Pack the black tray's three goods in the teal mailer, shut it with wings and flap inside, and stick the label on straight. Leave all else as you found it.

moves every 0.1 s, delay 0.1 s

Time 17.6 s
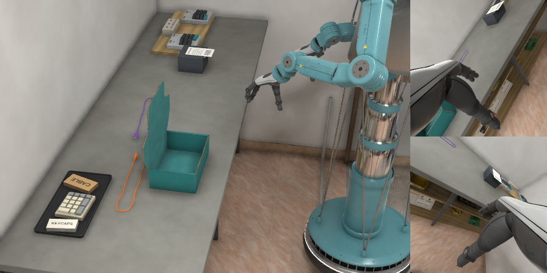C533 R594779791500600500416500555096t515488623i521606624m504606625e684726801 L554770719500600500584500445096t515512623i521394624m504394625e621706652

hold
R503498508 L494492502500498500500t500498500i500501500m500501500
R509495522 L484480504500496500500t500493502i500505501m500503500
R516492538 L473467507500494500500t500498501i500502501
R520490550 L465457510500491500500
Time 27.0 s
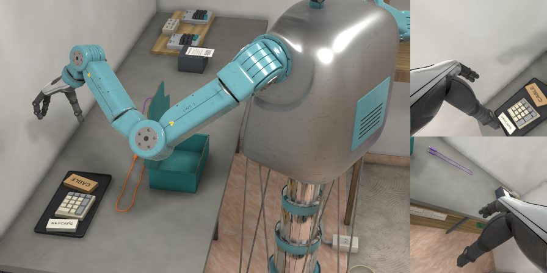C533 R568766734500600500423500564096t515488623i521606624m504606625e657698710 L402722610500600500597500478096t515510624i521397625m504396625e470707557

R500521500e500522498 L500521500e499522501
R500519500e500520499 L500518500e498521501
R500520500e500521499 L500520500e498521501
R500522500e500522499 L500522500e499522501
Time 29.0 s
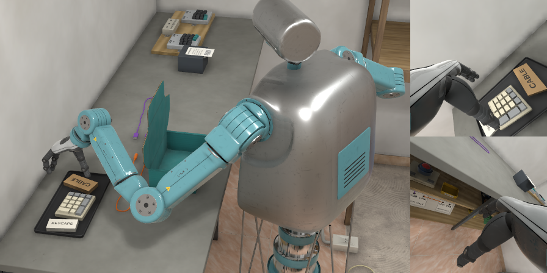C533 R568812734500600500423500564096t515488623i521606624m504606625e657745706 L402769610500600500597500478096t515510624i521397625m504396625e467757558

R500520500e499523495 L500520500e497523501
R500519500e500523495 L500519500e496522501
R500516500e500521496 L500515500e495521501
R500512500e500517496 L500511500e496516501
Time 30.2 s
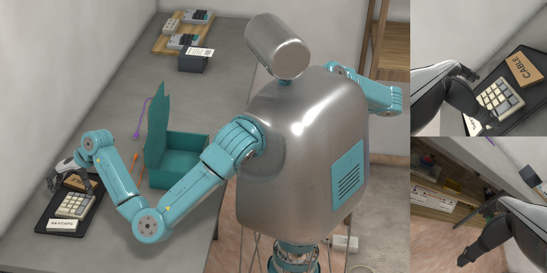C533 R568822734500600500423500564096t515488623i521606624m504606625e657758702 L403787610500600500597500478095t515509624i521401626m504397625e469773557

L502533501
L501528500
L500517500
hold
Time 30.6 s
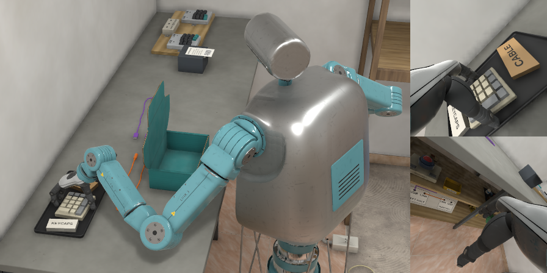C533 R568822734500600500423500564096t515488623i521606624m504606625e656758702 L403797611500600500597500478096t515511623i521398626m504397625e473776556

L501506500
Lt500498501
Lt500493502i500501500m500503500
L501503500t500491501i500506500m500508500
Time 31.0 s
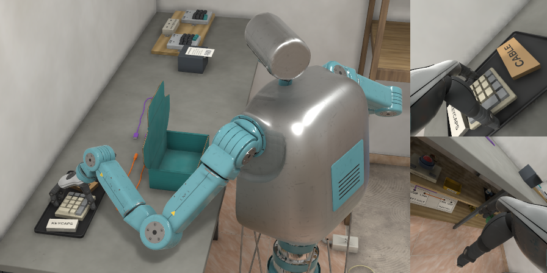C533 R568822734500600500423500564096t515488623i521606624m504606625e656758702 L403797611501600500597499478096t515510624i521398626m504397625e473776556

L501501500t500493501i500509500m500510500
L500500500t500493501i500500499m500505500
Lt500492501i500491499m500504500
Lt500497501i500494500m500501500
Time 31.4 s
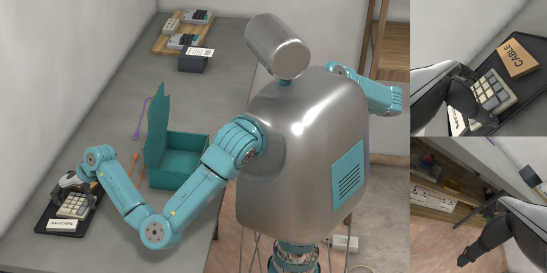C533 R568822734500600500423500564096t515488623i521606624m504606625e656758702 L404797611501600500597499478089t515507624i521401626m504406625e473776556

L500499500t501485503i500510501m500504500
L501484499501502501500t501475503i500521502m500508500
L505468498502505500500t501466500i499524500m500512499
L515457496505511500500t501468500m500514499
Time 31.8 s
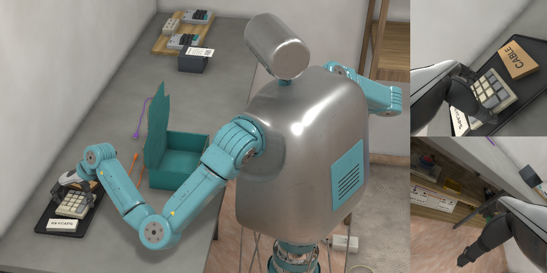C533 R568822734500600500423500564096t515488623i521606624m504606625e656758702 L404790610501600501597500474082t515503625i521406626m504405625e471775555

L525455493507516500500
L532453490509519500500
L536451489509521500500t500468500
L538449489509521501500
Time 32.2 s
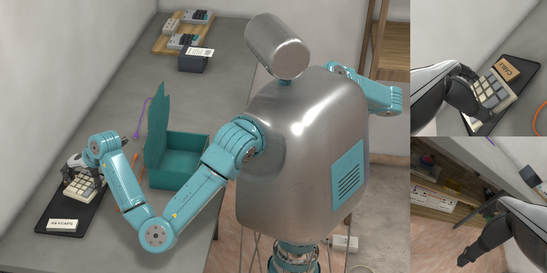C533 R568822734500600500423500564096t515488623i521606624m504606625e656758702 L415773608501599512588504453082t516503625i520406626m504406625e472772549

L539450490509521501500e500486482
L539451492508521501500e498477475
L540451496507520502500e493477482
L541451503507519502500t500469500e486482498
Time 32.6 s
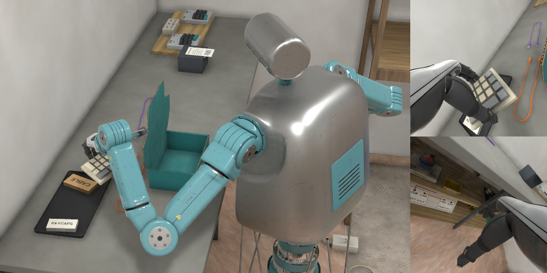C533 R568822734500600500423500564096t515488623i521606624m504606625e656758702 L434749604504597524567515428082t515503625i520406626m504406625e472763539

L542453509506519502500
L542455516505518503500
L542458522504517503500
L541460529503516503500
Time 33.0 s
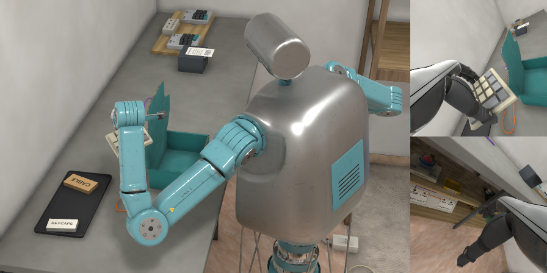C533 R568822734500600500423500564096t515488623i521606624m504606625e656758702 L452730611506595530545524414082t514503625i520407626m504406625e463752539

L539465534503515504500
L532473531502512503500e489451495
L524481526501508501500t500470500i500518500m501512499e487467509
L520484525501507501500e479485530
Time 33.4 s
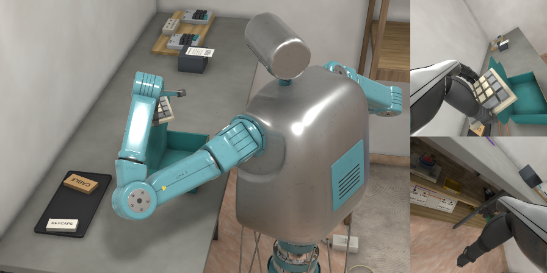C533 R568822734500600500423500564096t515488623i521606624m504606625e656758702 L466718624506595529528527408082t514503625i521407626m504406625e457731538

L521487530501508502500e473495551
L527494541499510503500t501470501i500517501e472496564
L530505547498511504500
L527522545497510505500t501472501i500515501m500511500
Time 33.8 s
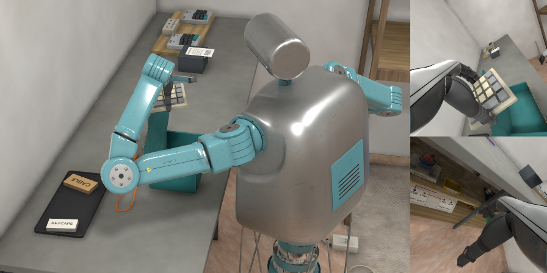C533 R568822734500600500423500564096t515488623i521606624m504606625e656758702 L475716637506596527516526405082t514504625i521407626m505406625e448729556

L520539539496510504500i499516501
L513551532495510503500t502471501
L507557526494509503500t502470501i499517501
L503560520493508504500t502469500i499518500m500512499
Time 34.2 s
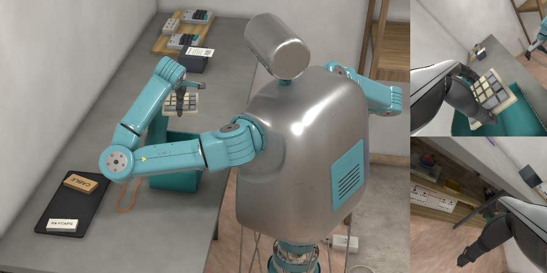C533 R568822734500600500423500564096t515488623i521606624m504606625e656758702 L483733653504598519500519402082t514504625i521407626m504406625e446735574

L501561516492508503500
L498562514492508502500
L497560512492508502500
L497552508492507502500t502470501
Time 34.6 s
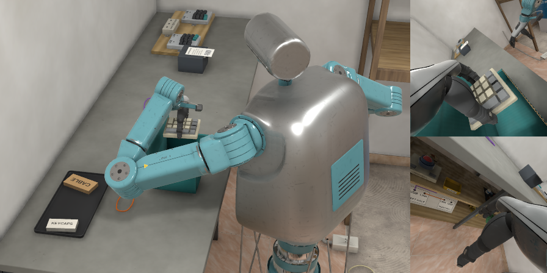C533 R568822734500600500423500564096t515488623i521606624m504606625e656758702 L483760660501600507488507401082t514504625i521407626m504406625e449748577

L497539505494505501500
L498520502
Lt501471501i500516501
hold
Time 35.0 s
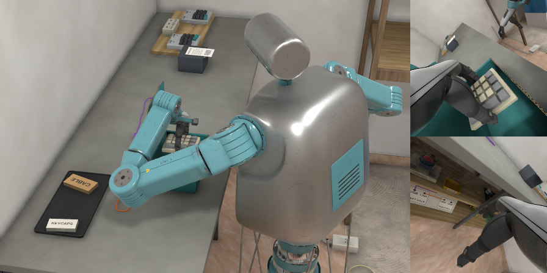C533 R568822734500600500423500564096t515488623i521606624m504606625e656758702 L482773661500600500481500402082t515504625i521407626m504407625e452754577

hold
L498514500
L497529500500499501500
L497537500t501470501i499517501
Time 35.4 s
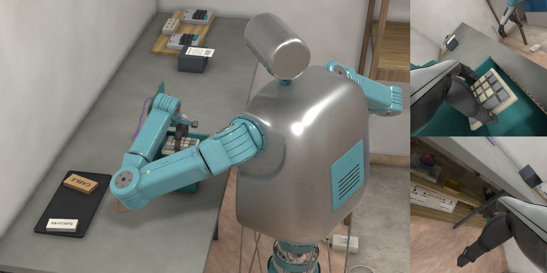C533 R568822734500600500423500564096t515488623i521606624m504606625e656758702 L482777661500600500482500402082t515504625i521407626m504406625e452755576

L497537500
L497536500
L497532500i499518500
L498520500
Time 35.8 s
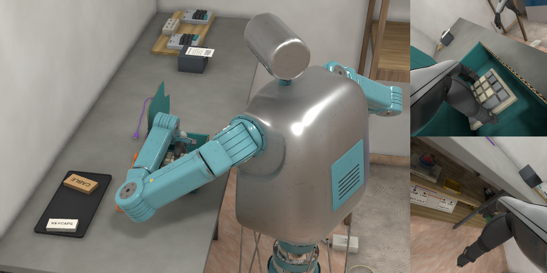C533 R568822734500600500423500564096t515488623i521606624m504606625e656758702 L480793662500600500482500402082t515504625i521407626m504406625e456762571

hold
hold
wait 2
Lt500477502i500513501m500509500
L500498500t500492501i500504500m500503500
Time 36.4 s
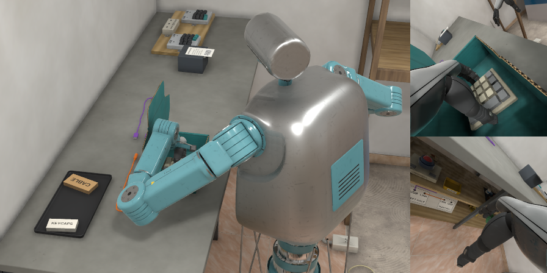C533 R568822734500600500423500564096t515488623i521606624m504606625e656758702 L480797662499600500482500402082t515504625i521407626m504407625e458764570

Lt500501500i500499500m500499500
L500498500t500501500i500499500m500499500
Lt500502500i500498500m500498500
L500495500i500498500m500497500
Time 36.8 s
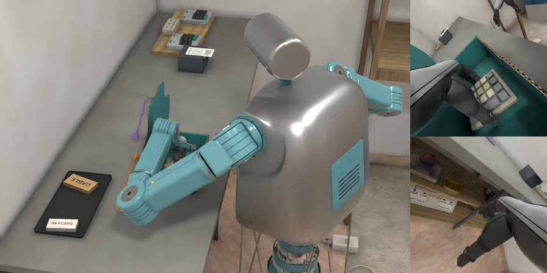C533 R568822734500600500423500564096t515488623i521606624m504606625e656758702 L480796662499600500482500402086t515506624i521405626m504405625e457763570

L501480500t500505499i500495500m500493500
L502463500i500495500m500491500
L504449502t500503499i500494499
L508443506500501500500i500496499
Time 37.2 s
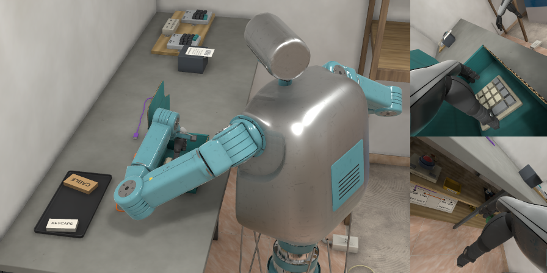C533 R568822734500600500423500564096t515488623i521606624m504606625e656758702 L481785662499600500482500402096t515511624i521399626m504397625e455760572

L513441514499503500500i500497499
L518440520499504500500
L518440522500503500500
L515440519500503500500
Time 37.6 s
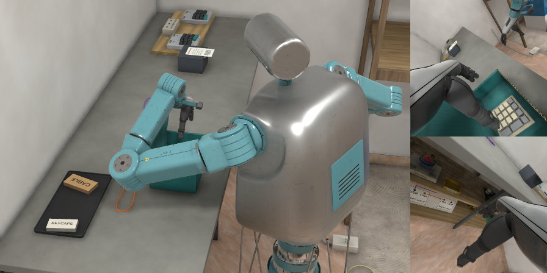C533 R568822734500600500423500564096t515488623i521606624m504606625e656758702 L487756669499600500478500402096t515511623i521396625m504395625e450746594

L502441508500503500500
L488443495500503500500
L473449481500503500500
L463455471500504500500e490474474
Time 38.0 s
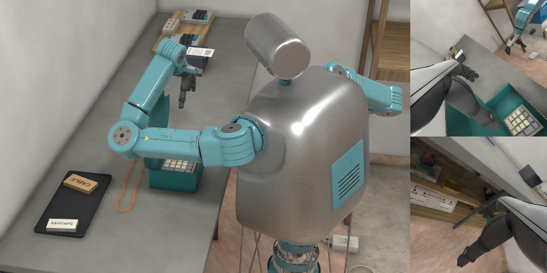C533 R568822734500600500423500564096t515488623i521606624m504606625e656758702 L485734669499600500474499403096t515511623i521396625m504395625e449734601

L456463465500504500500e490475462
L453471463500503500500e492480458
L448486465500503500500e495488456
L444502468500503500500e498499459
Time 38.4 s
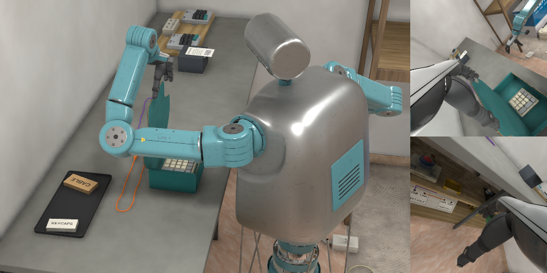C533 R568822734500600500423500564096t515488623i521606624m504606625e656758702 L466719654499600500469500405096t515511623i521396625m504395625e445723587

L443518473500503500500e501510467
L445531479499503500500
L449541485499503500500
L452547488499503501500
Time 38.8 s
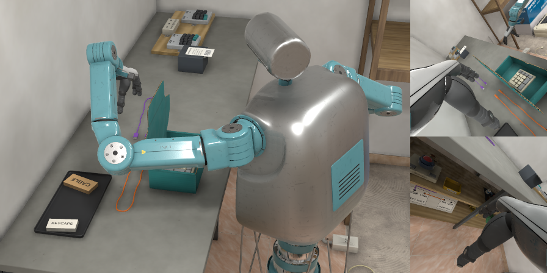C533 R568822734500600500423500564096t515488623i521606624m504606625e656758702 L442728643500600500464500407096t515511623i521396625m504395625e445726572

L455550491500503501500
L457552493500504501500
L459554495500504501500
L460555497500503501500
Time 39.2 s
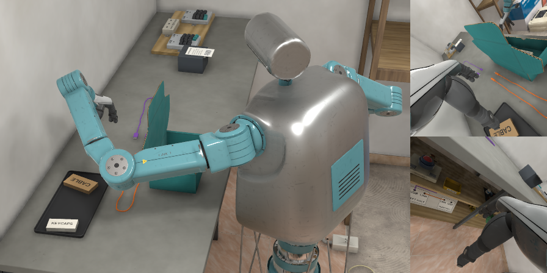C533 R568822734500600500423500564096t515488623i521606624m504606625e656758702 L423750639500600500459500409096t515511623i521396625m504395625e446735569

L462556498500503501500
L464554499500503501500
L470547500499503501500
L477537501
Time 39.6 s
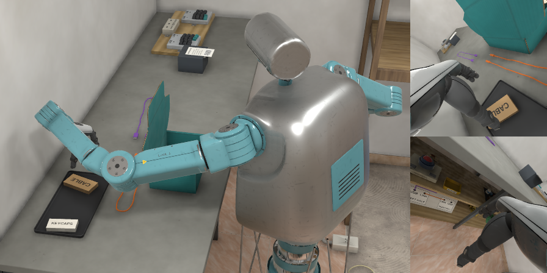C533 R568822734500600500423500564096t515488623i521606624m504606625e656758702 L406776638501600500455501411096t515511623i521396625m504395625e447741578

L487521501500501501500
hold
hold
hold
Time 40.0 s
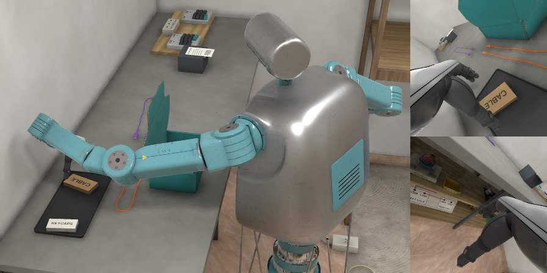C533 R568822734500600500423500564096t515488623i521606624m504606625e656758702 L402782638500600500454500411096t515511623i521396625m504395625e447741582

hold
hold
L500504500t500491501i500508501m500505500
L501509500t500485501i500513501m500511500
L501512500t500485501i500513500m500512500
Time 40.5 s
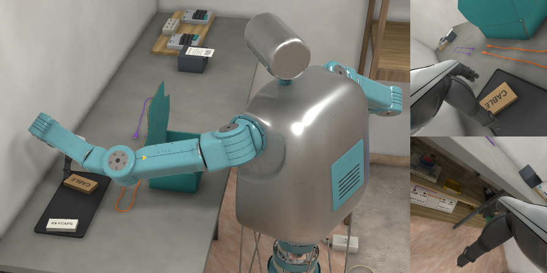C533 R568822734500600500423500564096t515488623i521606624m504606625e656758702 L402782638500600500454500411096t515509624i521398625m504396625e447741582

L501512500t500494500i500509500m500512500
L501512500t500496500i500503500m500505500
L501512500i500502500m500505500
L501513500t500495500i500502500m500499500
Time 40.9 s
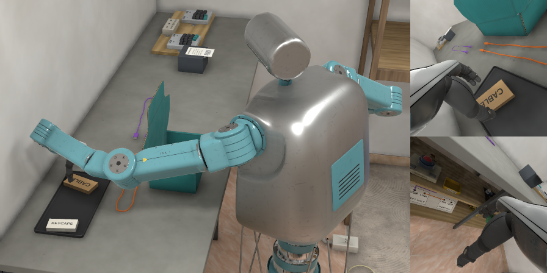C533 R568822734500600500423500564096t515488623i521606624m504606625e656758702 L403788638500600500454500411070t515496624i521412626m504410625e448744582

L501513500t500499500i500501500m500502500
L500512500t500496500i500501500
L500511501t500501500
L500510500
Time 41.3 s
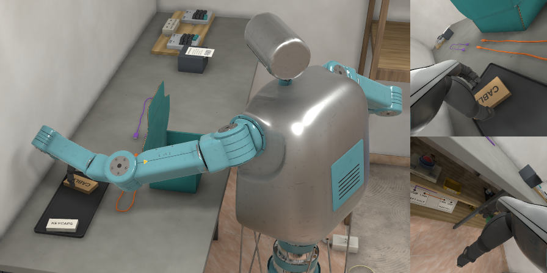C533 R568822734500600500423500564096t515488623i521606624m504606625e656758702 L403793638500600500454500411065t515493624i521413626m504411625e448746582

L500509500
L500506500
hold
hold
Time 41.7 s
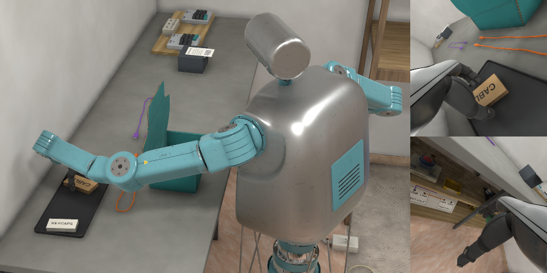C533 R568822734500600500423500564096t515488623i521606624m504606625e656758702 L403797638500600500454500411066t515493624i521413626m504412625e449747583

hold
Lt500495500i500505500m500506500
Lt500489500i500510500m500511500
Lt500489500i500511500m500512500
Lt500499500i500502500m500503500
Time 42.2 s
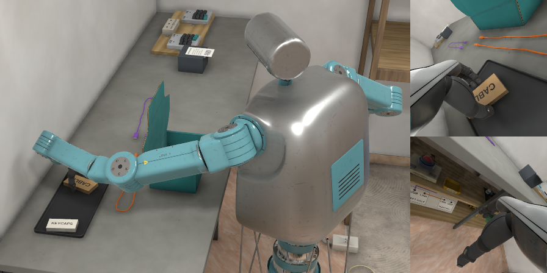C533 R568822734500600500423500564096t515488623i521606624m504606625e656758702 L403797638500600500454500411049t515485625i521422626m504421626e449747583

Lt501494499i500504499m500502499
Lt501482497i500510498m500505498
Lt502470493i500519496m500510497
Lt502471493i500519496m500510498
Lt502472493i499520496m500512498
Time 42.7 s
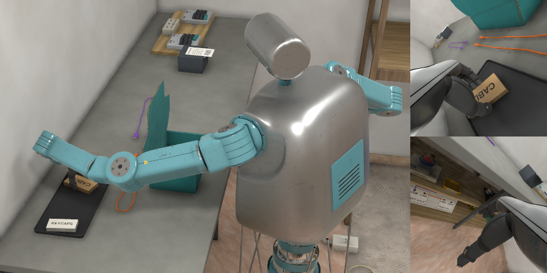C533 R568822734500600500423500564096t515488623i521606624m504606625e656758702 L403797638500600500454500411044t515482624i521423625m504423625e449747583

Lt502473494m500511498
Lt502475494i499517496m500510498
Lt502477495i500515497m500508498
Lt502480496i500513498m500507499
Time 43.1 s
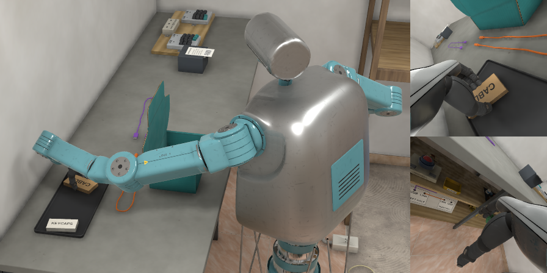C533 R568822734500600500423500564096t515488623i521606624m504606625e656758702 L403797638500600500454500411043t515483624i521425625m504424625e449747583

Lt502482496i500511498
Lt501483497m500506499
Lt501485497i500510498
L500492500
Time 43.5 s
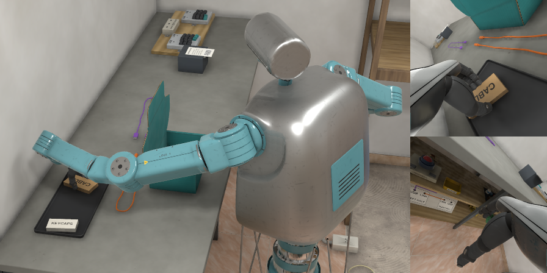C533 R568822734500600500423500564096t515488623i521606624m504606625e656758702 L403797638500600500454500411044t515483624i521424625m504424625e449747583

L501478499e496491491
L507468494t501483497i499511498
L517465486500499500500t501481497
L527464479500498500500i500512498
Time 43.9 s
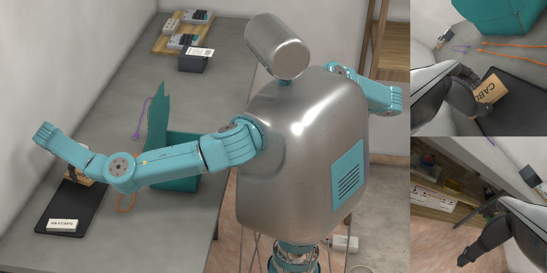C533 R568822734500600500423500564096t515488623i521606624m504606625e656758702 L405787637499600500454500411044t515483624i521424625m504424625e448745578

L534461475500497500500i500512498
L537460473500497499500m501507498
L538459472500497499500
L538459472500497499500
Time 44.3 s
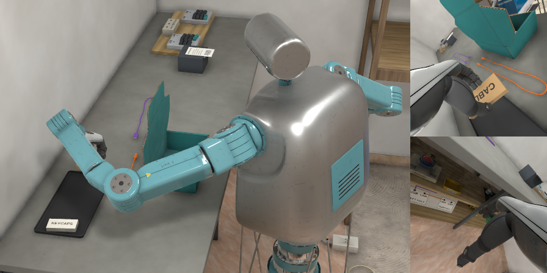C533 R568822734500600500423500564096t515488623i521606624m504606625e657758702 L420770626498600500458499409044t515483624i521424625m504424625e451743557

L538459472500497499500
L539459475500497498500e515473463
L541458480500497498500
L543458487501497499500
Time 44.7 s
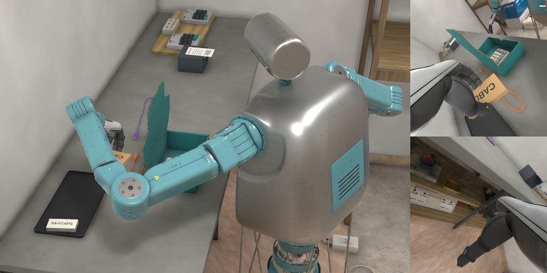C533 R568822734500600500423500564096t515488623i521606624m504606625e657758702 L436752615499600500462499407044t515483624i521424625m504424625e457733540

L545458494501497499500
L545459503500497499500
L545461513500497499500
L544465525500497499500
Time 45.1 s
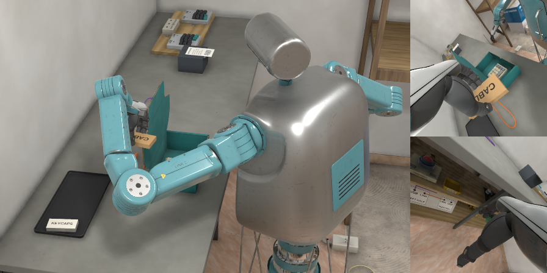C533 R568822734500600500423500564096t515488623i521606624m504606625e656758702 L456735614499600500467499406044t515483624i521424625m504424625e460726534

L542469533500498499500
L539475540500498499500
L536482546501497499500
L533496548501497499500
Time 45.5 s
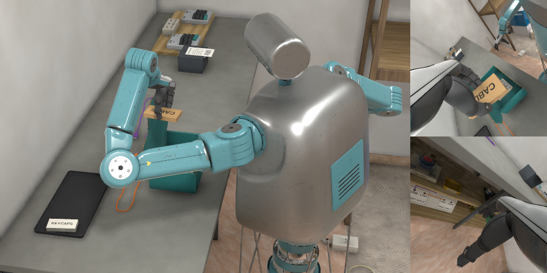C533 R568822734500600500423500564096t515488623i521606624m504606625e656758702 L473723629499600499470499404044t515483624i521424625m504424625e448725556

L528512548501497499500
L520529544501497500500e497507533
L512544537501497500500
L505553529501497499500
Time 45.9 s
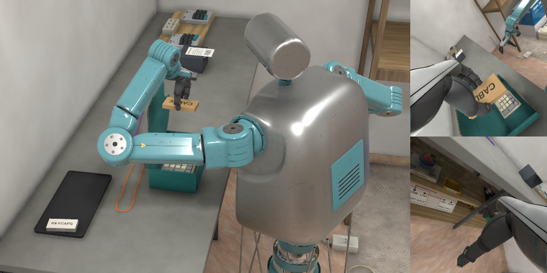C533 R568822734500600500423500564096t515488623i521606624m504606625e656758702 L484730649499600499475499403044t515483624i521424625m504424625e445723577

L500558523501497499500
L496560518501497500500
L494561515501497500500
L493557511501497500500
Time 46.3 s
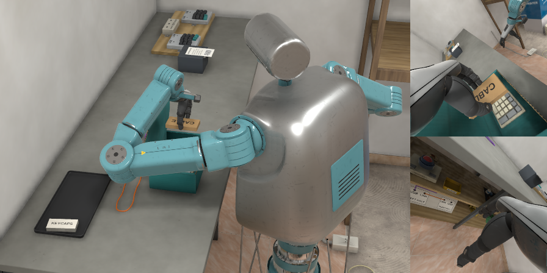C533 R568822734500600500423500564096t515488623i521606624m504606625e656758702 L484754658499600499479499402044t515483624i521424625m504424625e446736579

L492549508500497500500
L494534504
L497517501
hold
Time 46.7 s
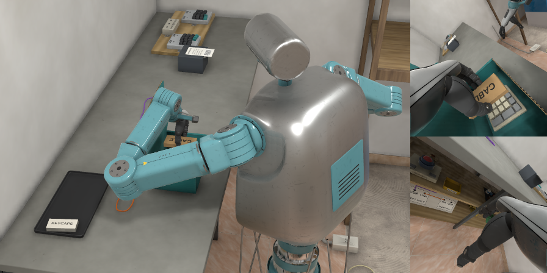C533 R568822734500600500423500564096t515488623i521606624m504606625e657758702 L482772661500600499482499402044t515483624i521424625m504424625e449747576

hold
hold
L499512500
L498524500
L497530500
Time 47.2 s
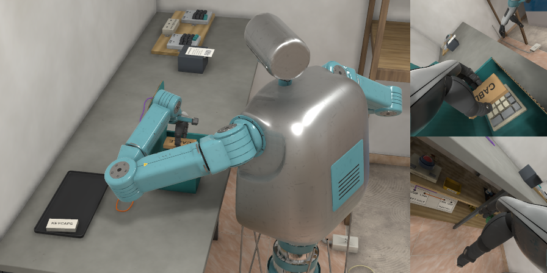C533 R568822734500600500423500564096t515488623i521606624m504606625e656758702 L482776661500600499482499402044t515483624i521424625m504424625e450750574

L497530501
L498530500
L498526500
L499516500
